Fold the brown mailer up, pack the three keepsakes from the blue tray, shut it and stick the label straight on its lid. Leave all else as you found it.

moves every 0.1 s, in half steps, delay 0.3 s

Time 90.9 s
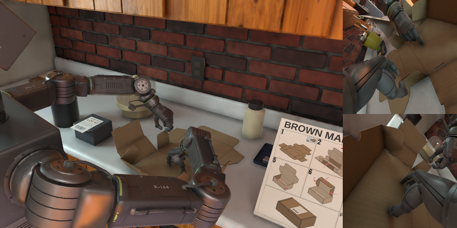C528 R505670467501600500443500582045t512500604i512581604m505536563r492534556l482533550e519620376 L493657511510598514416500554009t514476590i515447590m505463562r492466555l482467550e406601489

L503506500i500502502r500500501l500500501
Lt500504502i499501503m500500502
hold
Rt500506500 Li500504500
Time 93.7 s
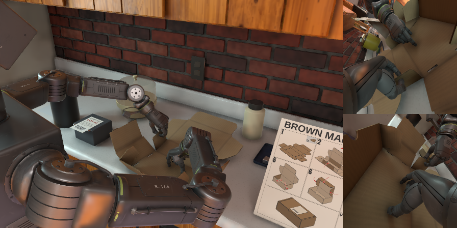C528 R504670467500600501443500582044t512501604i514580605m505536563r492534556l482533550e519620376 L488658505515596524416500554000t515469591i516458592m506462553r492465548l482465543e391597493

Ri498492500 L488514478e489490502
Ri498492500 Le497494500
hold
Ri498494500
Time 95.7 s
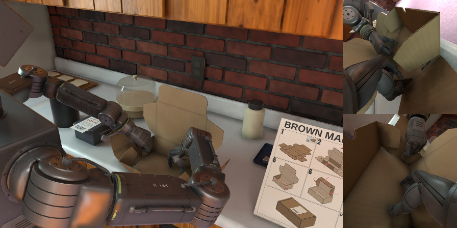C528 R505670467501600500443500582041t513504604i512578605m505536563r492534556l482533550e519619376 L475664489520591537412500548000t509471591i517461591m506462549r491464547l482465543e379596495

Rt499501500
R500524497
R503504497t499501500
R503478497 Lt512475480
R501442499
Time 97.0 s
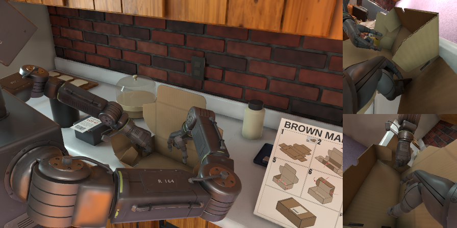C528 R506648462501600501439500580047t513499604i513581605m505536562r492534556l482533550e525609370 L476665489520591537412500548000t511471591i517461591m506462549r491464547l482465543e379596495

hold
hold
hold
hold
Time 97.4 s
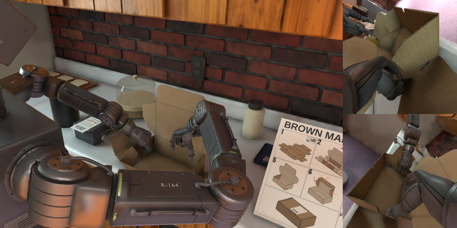C528 R509640451500600501432500573048t513498603i513581605m505536562r492534556l482533550e528606363 L476665489520591537412500548000t511471591i517461591m506462549r491464547l482465543e379596495

Rt513507502i500506498m500500505r500500501
Rt537528497i503517494m499509526r500498512l500500504
Rt548550483i507532484m498545542r497520539l497507525
Rt534565468i507531481m498582524r494563540l489536537 Lt511474479i505516484
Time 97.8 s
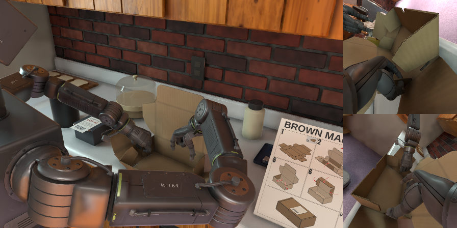C528 R509640451500600500431500572048t513498603i513581605m505536563r492534556l482533550e528606363 L476665489520591537412500548000t511471591i516461591m506462549r491464547l482465543e379596495

Rt501566460i506519486m500582496r494588511l482561522
Rt487543473l486559499
Rt484521487i502504495l494536486
Rt491506499m500505495l499515489
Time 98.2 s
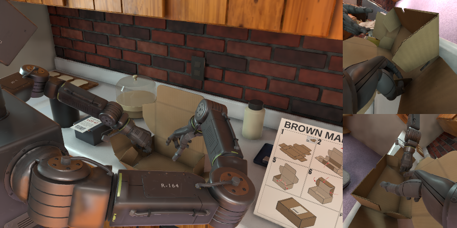C528 R509640451500600500431500573038t566554583i519614588m503596605r487570602l475550585e528606363 L476665489520591537412500548000t512471591i516461591m506462549r491464547l482465543e379596495

R500504497501500501500t494503501i501503497m500502498r500503497l501507494
R502520487509498513500
R505540473519496526500t498501499
R509554465525496534500
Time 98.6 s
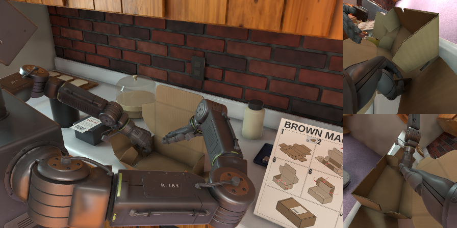C528 R509640451500600500431500573025t550585563i522619583m504628587r485620584l465599575e528606363 L476665489520591537412500548000t512471592i516461591m506462549r491464547l482465543e379596495

R509558462528496537500
R509560462527496538500
R509562465525494537500
R505562473521496529500
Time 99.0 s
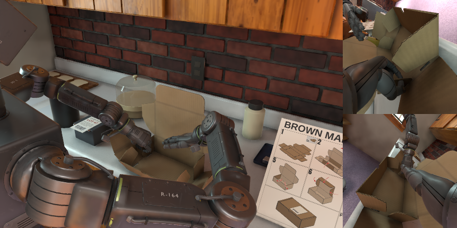C528 R510647447485598511431481570025t547587562i522621581m504629586r485622582l466603572e526615353 L476665489520591537412500548000t512471592i516461591m506462549r491464547l482465543e379596495

R504562483516498521500
R502558496508498512500
R502552509
R508536520e494510532
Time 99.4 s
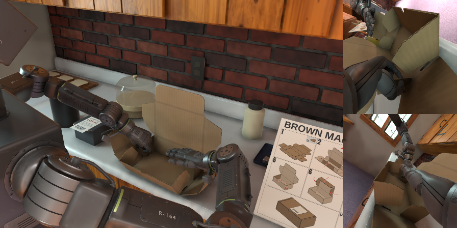C528 R511657442464590525436457563025t547587562i523621581m504629586r485622582l466603572e522625348 L476665489520591537412500548000t512471592i516461591m506462549r491464547l482465543e379596495

R511522527500500500500 L497508500
R517514531t499500501
R516516532
R514518528
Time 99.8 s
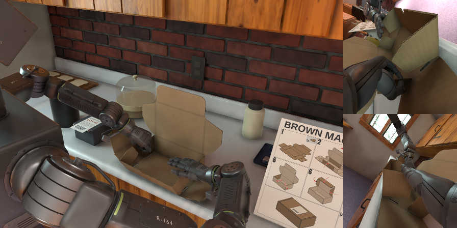C528 R512665444460588527437453562024t547588561i523621581m504629586r485622582l466603572e520628352 L476665489520591537412500548000t512471592i516461591m506462549r491464547l482465543e380596495

R510518523t500499503
R509516519t501498503
R506516516t503498503
R504518510t501498502
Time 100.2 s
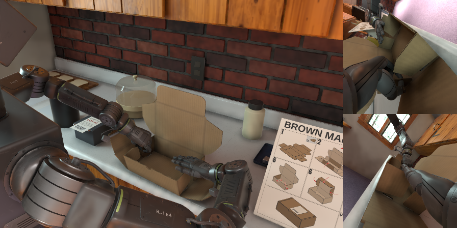C528 R515667449460588527437453562023t544589561i523621581m504629586r485622582l466603572e519628360 L476665489520591537412500548000t512471592i516461591m506462549r491464547l482465543e380596495

R501522504t503498501
R499522501t505497502
R499522499t504497502
Rt505497503
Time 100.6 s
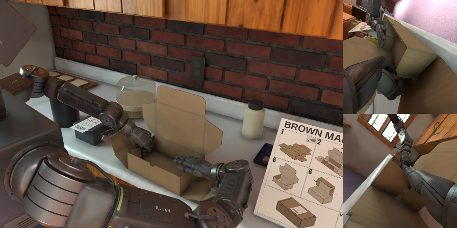C528 R516669451460588527437452562023t543589562i523621581m504629586r485622582l467603571e518628363 L476665489520591537412500548000t512471592i516461591m506462549r491464547l482465543e380596495

Rt505496504
Rt505496504l499499501
Rt506496504
Rt505495505 L504504496
Rt505495505l498499501 L509500492t508479485i503513488m500500502
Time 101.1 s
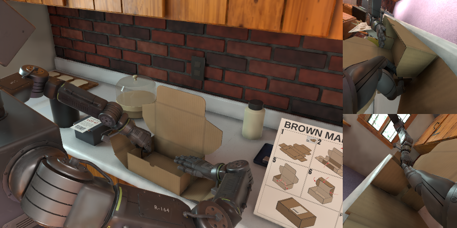C528 R516669451460588527437452562023t545589560i523621581m504629586r485622582l467604571e518628363 L475665489520591537412500548000t512471592i516461591m506462549r491464547l482465543e380596495

Rt505495505l498499502 L509500492t503492496i501505497m500500501
L506500495t500501500i500499500
Rt504495505 Lt500501500
Rl499499501 Lt500502500i499498501
Rt504495505l499498502 Lt500502499i499497501
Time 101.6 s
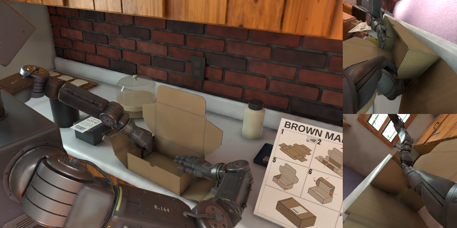C528 R517669452460588527437452561024t548588561i523621581m504629586r485622582l466604570e518628363 L477665489520591537412500548000t512472592i517461591m506461550r491464547l482465543e381596495

Rt504495505 Lt501504499i499492501m500502502r500500501l500500501
Rt504495506 Lt501509499i498486500m500503506r501503503l501502502
R497522497l499498502 Lt501510499i498485499m499500509r500501504l500501504
Lt501507500m499500510r500501503l500501503
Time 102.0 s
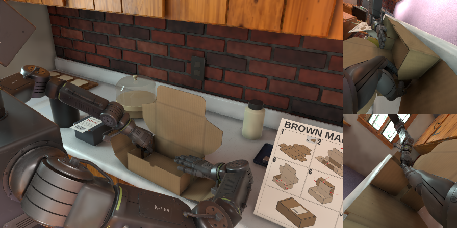C528 R517669452460588527437452562024t546588562i523621581m504629586r485622582l466604571e518628363 L477665488520591536412500548003t512475592i516458592m506462550r491464547l482465543e381596495

Rt504496505l500498502 Lt501501499r500499504
Lt501497500m500500504l500500501
Rt504495504 Lt501495500l501500501
Rt504495504 Lr500500502l501500501
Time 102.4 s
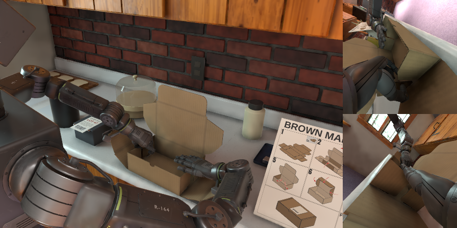C528 R517669452460588527437452562025t548587562i523621581m504629586r485622582l466603572e518628363 L477665488520591536412500548020t513485591i514442592m505463560r491466551l481467546e381596495

Rt503495506l501499502 Ll500500501
Rt505494506 Ll500500501
Rt505494505l500498502 Lr500501501l500500501
Rt503495505 Ll500500501
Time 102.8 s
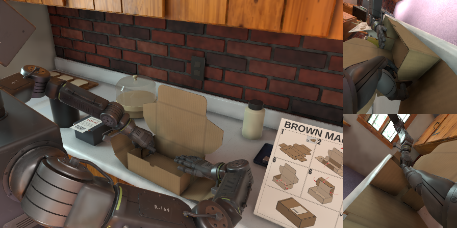C528 R517669452460588527437452562025t547587562i523621581m504629586r485622582l466603572e518628364 L477665488520591536412500548016t514480591i514441592m505463562r492465554l482467548e381596495

Rt503496505 Ll500500501
Rt504495505
hold
Rt503495505 Ll501500501
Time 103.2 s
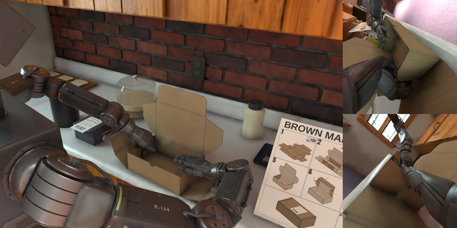C528 R517669452460588527437453562025t546587563i523621581m504629586r485622582l467602572e518628364 L477665488520591536412500548015t514480591i514441592m505463562r492466555l482467549e381596495

Rt505495505 L501496499
Rt506495504 L504474496
Rt505495504 L506448495e497466503
Rt502496504 L503432497e494458503
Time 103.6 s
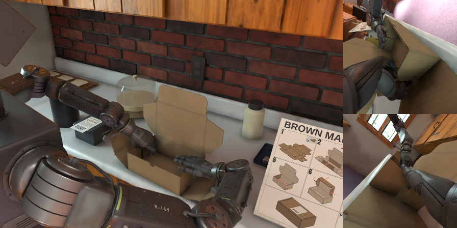C528 R517669452460588527437453562025t547587563i523621581m504629586r485622582l467602572e518628364 L477665488520591536412500548015t514480591i514441592m505463562r492466555l482467550e381596495

L499430501e489456502
Rt504495504 L491434505
Rt506495504 L488438508
L493458507
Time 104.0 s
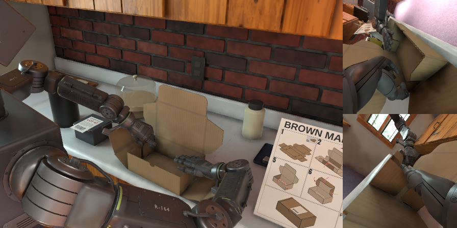C528 R517669452460588527437453562025t546587563i523621581m504629586r485622582l467602572e518628364 L477654488520591536412500548015t514480591i514441592m505463562r492466555l482467550e380589495

L497478503
hold
Rt502496504
Rl500499502
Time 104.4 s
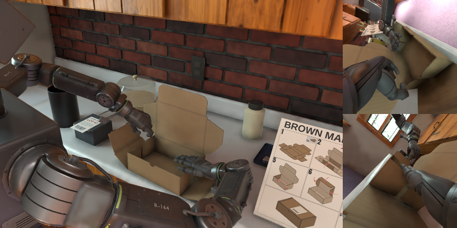C528 R517669452460588527437453562025t548587563i523621581m504629586r485622582l467602572e518628364 L475646489520591536412500548015t514480591i514441592m505463562r492466555l482467550e377585495

Rt502496504
Rt501497504l499500501
Rl499500500
Li500500501
Rt502497504l499498502 Lt500504506i500494508m500500508r500501503
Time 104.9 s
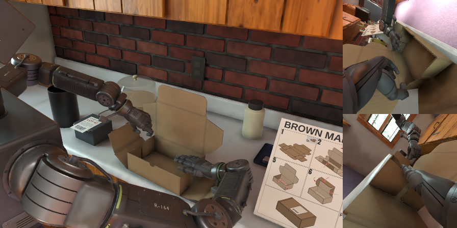C528 R517669452461588527437453562025t545587563i523621581m504629586r485622582l467604571e518628364 L475646489520591536412500548015t514480591i514441592m505463562r492466555l482467550e376585495

Rt501497504 Lt500515512i501483513m499494525r499500518l501503509
Lt501526512i501477511m498471539r498480541l499495529
Rt500498504 Lt500525506i504477504m499454533r496457543l496469540
Rt500498503 Lt498516501m499458517r499447527l492447527
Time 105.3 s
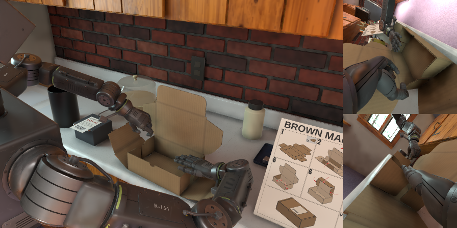C528 R517669452461588528437453561025t544587563i523621581m504629586r485622582l467604571e518628363 L475646489520591536412500548019t514482594i514438597m505464567r492467557l482467550e377585495

Rt499498503 Lt498507499m500473504r500466508l494451507
Rt500498503 Lm500487500r501483499
Rt500498503l498500500 Lt499501500r500492498l500490495
Lt500501500
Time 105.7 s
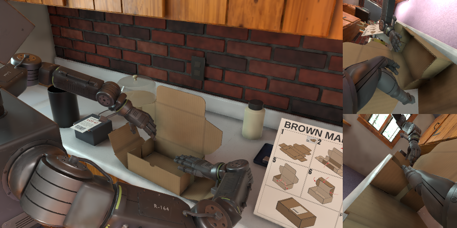C528 R516669452461588528437452561024t542588563i523621581m504629586r485622582l467603572e518628363 L475646489520591536412500548081t514509604i517411604m503420605r489422604l477430592e377585495

Rl498500499
Rt500498503
Rt500498503 L500500500499500501500t500498501i500505501m500502500r500503500l500503501
Rl500499500 L489486502486502502500t500493501i500511501m500507500r500508500l500507503
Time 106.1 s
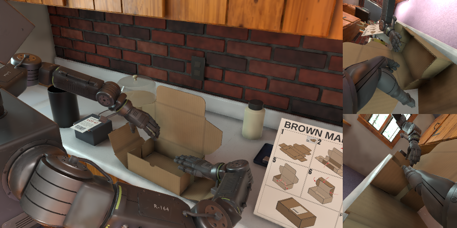C528 R517669452461588528437452561023t541589563i523621581m504629586r485622582l466604571e518628363 L475646489520591536412500548081t513510603i518411604m503411605r489411602l476414587e377585495

Rt499499503l500499499 L476468503470502506500t500489501i500515501m500512500r500512500l500510504
Rl500500499 L466454504459504508500t500488500i500507500m500512500r500512500l500505502
Rl499500498 L462452502454506509500t500495500i500505500m500506500r500505500l500501501
Rt499498503l499501497 L459452505454506509500t500495500m500505500r500504500
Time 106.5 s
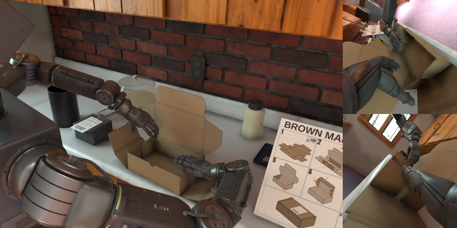C528 R517669452461588528437452561023t540589562i523621581m504629586r485622582l466603572e518628363 L473644489519594529413503548072t513504605i518422605m503417605r489418602l477423591e374584495

Rt500498503l499501496 L454456509454504509500t500491500i500505500m500502500
Rl499502496 L432468529466500504500t500498500i500501500
Rl499501496 L407484555479494500500t500493500i500504500m500502500
Rt500497505l500498500 L390504573492490497500t500502500i500499500m500501500
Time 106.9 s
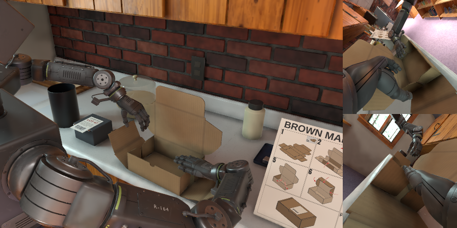C528 R516669452461588528437452561023t540589562i523621581m504629586r485622582l466605570e518628363 L465635489514599501414511549056t513495605i518427605m503426605r490426602l477425592e368585495

Rt503496505l500499501 L386522574496488496500e411514476
L399548565499490499500
Rl500499502 L421570553499492499500
Rt507496503 L459590529499496499500
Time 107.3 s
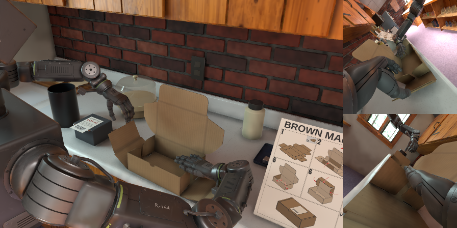C528 R517670452460588527437453562022t536590563i523621581m504629586r485622582l466605567e518628364 L448635500516598493412517544053t513493605i518428605m503427605r490426602l477425591e352589491

Rl500498503 L490598507499498496500
Rt508496503l500498503 L521582484496502490500
Rt509496503l500498504 L538556471494504484500
Rt509496503 L551520461490506477500
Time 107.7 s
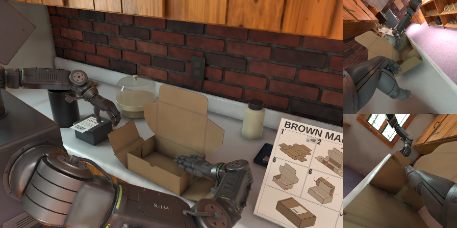C528 R517670452460588527437453562022t535590563i523621581m504629586r485622582l466605567e518628364 L438649507518598492411520540055t513494604i518427605m503427605r490426602l477425591e347593489

Rt509496503l500498504 L560492456487506474500e525520507
Rt509496502l500497504 L564476455486506472500
Rt510496502l500496505 L567472452484506471500e528532504
Rl499498503 L569478451483506469500e528552498
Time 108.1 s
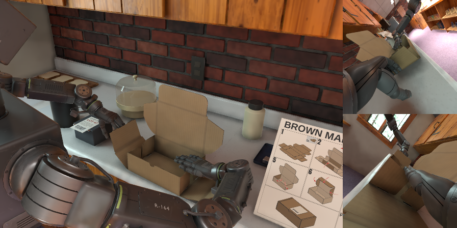C528 R517669452461588527437453562023t536589563i523621581m504629586r485622582l466605568e518628364 L444655502528595487414531542055t513494604i518427605m503427605r490426602l477425591e350598490

Rt511496502l499498503 L570484449483506469500e533566494
Rt511495501l499497503 L570496449487506474500e539570492
Rt509496501l499497504 L570504449491506481500l500501500e544568489
Rt510495501l499496504 L562510455497504494500
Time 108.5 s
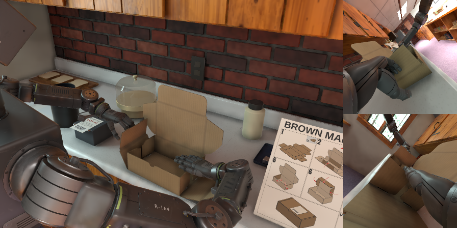C528 R517669452461588528437453562023t539589563i523621581m504629586r485622582l467605569e518628363 L458650492545586475425552541054t513494604i517428605m503427605r490426602l477425591e356606490

Rt513494502 L551512461505502509500
L538514471512502519500i500498500
L528512477514500525500
Rl499497503 L522510483517500528500
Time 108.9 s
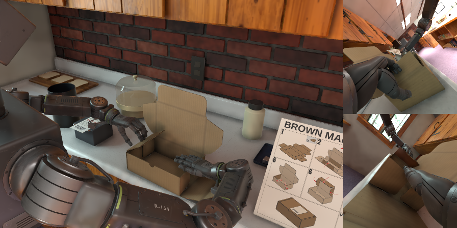C528 R517669452461588528437453562023t538589562i523621581m504629586r485622582l467603571e518628363 L468651485550581471430558541054t513494604i517428605m503427605r490426602l477426592e362614489

Rt511495503 L519508485517500528500i500501500m500501500
L513504491512500519500m500501500
Rt509495503 L506502495507500510500
Rl498498503
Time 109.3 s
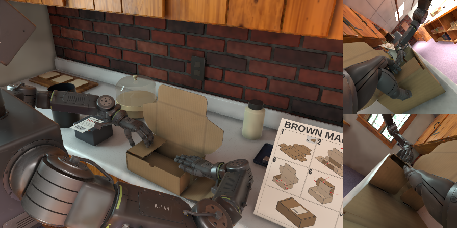C528 R517669452461588527437453562023t540589562i523621581m504629586r485622582l467602573e518628364 L473654482536591479421541546055t513494604i518427605m503427605r490426602l477426592e370608492

hold
Rt509496503l498499502
hold
Rt507496502
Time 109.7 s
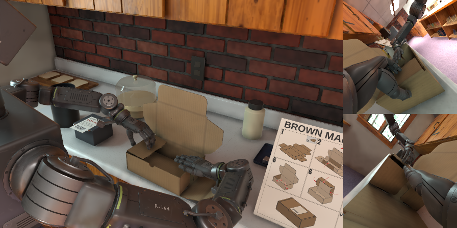C528 R517669452461588527437453562023t539589562i523621581m504629586r485622582l466603572e518628364 L474654481532593482420537547055t513494604i517428605m503427605r490426602l477426591e371607493

Rt507496502l499498502
Rt508495502 Lm501501501
Rt510496502 L504502499503500506500t500499500m500501500r500503500l500502500
Rl499499501 L506506497511500517500t500490500i500505500m500503500
Rt509496502 L507510496517500531500t501479498i500511499m500506499r500504500l500503500e541450512
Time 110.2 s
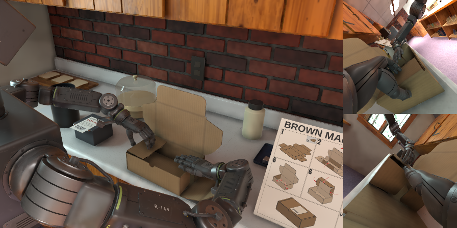C528 R517669452461588528437453561023t538589562i523621581m504629586r485622582l466603572e518628363 L474654481532593482420537547055t513494604i517428605m503427605r490426602l477426591e371607493

L507512496521502538500t502466492i500518498m500510499r500505500l500504500
Rl499499500 L506514497520502533500t502473494i500513499m500508499
Rt508496502 L506518500513506523500t502473493i500512498m500509499r500505500l500504500
Rt508496502l500499500 L506522503505508514500t502475492i500513497m500508499r500509500l500509500
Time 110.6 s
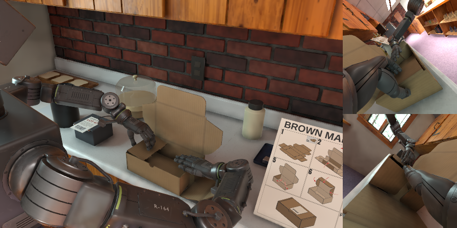C528 R517669452461588528437453561023t539589562i523621581m504629586r485622582l466603572e518628363 L474655481521597488416524549044t513488605i518433605m503430605r490430602l477429592e376600494

Rt506497502l500499500 L507526505501510510500t501480494i499511497r500509500l500509500
Rt507497502l500499499 L505530506497510508500t500486497i499507499m500504500r500508500l500508500
Rl499499499 L504526504494508505500t499496500i500502500m500500501
Rl499500498 L501528504491504505500t499494499i500503500m500500501
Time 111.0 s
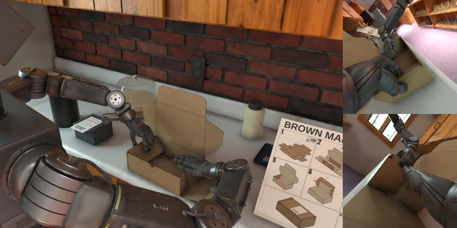C528 R516669452461588528437453561023t540589562i523621581m504629586r485622582l466602573e518628363 L473658482506600494416509553019t514474602i518444604m503441604r490438602l477437592e382598494

Rt504498502l499501497 L498528504491502505500t499496499i500502500
Rl499501496 L494524505491500505500t501486496i500510498m500505499r500502499l500503500
Rt503499502l499502496 L494520505491500505500t503475490i499516495m500509497r500504499
Rt503498502l499501496 L495516507488500505500t504473488i499518494m500510497r500505499
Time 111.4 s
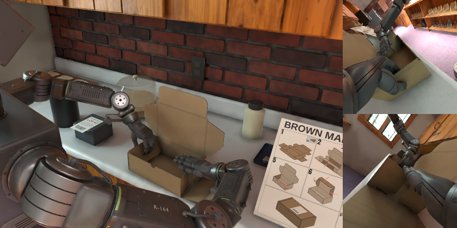C528 R517669452461588528437453561023t540589562i523621581m504629586r485622582l467603573e518628363 L473661483503599490418508556018t513474603i518444604m503442604r490442602l477442592e384601494

Rl499502496 L496514504488502505500t503474487i499519493m501510496l500503500
Rl499500498 L496514504487502504500i500519493m501510497r501505499
Rt505496504l499499500 L497512503490500504500t503477488i500520492m501510496r501505499l500504499
Rl499499502 L497512503490500504500t503477488i499521491m500511496r500505499l500504499
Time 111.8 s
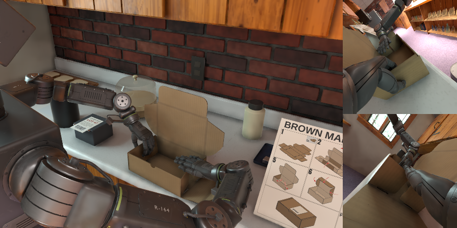C528 R517670452461588527437453562022t538590561i523621581m504629586r485622582l466605567e518628363 L472663484500599484418509556008t513467601i517447604m503445604r489444602l477444592e385603493

Rt506496504l500499502 L499512501491500505500t503477488i498521491m500511496r500505499l500504499
Rt505496504r500498502l500499503 L497512500493500504500t502476487
Rt506496504r500499500 L497512500493500504500t502475486i496521490m500511495r500505499
Rt506496504r500500499l500498503 L497514503494500505500
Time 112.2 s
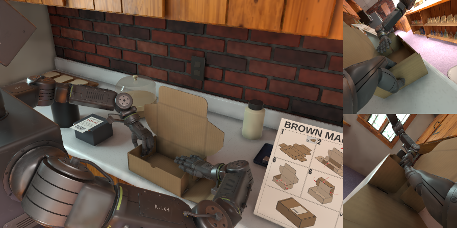C528 R517670452460588527437453562022t538590561i523621581m504629586r485622582l465605567e518628364 L472664485498598478418511556003t515464600i521449604m504448603r490447601l478446591e386604493

Rt507496504 Lt503474485i500522489r501506498
Rt506496504l500498503
hold
Rl500498503
